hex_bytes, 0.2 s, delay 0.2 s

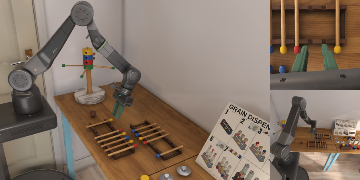R -79 716 1172, -35 91 -22, -58 -3 81, 26. Camera 800, 1 44 90, 100 -2 0

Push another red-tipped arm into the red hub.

81E76C8597DD80C843C28
